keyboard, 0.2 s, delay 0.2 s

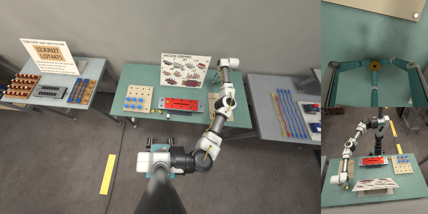R 549 941 629, 2 100 8, -91 -2 41, 22, tips 0 -17 199, 16 9 199, -15 9 199. Base. Camera 955, -1 93 36, 100 1 0

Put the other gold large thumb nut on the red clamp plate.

> a2 r17 s1 q1 x15
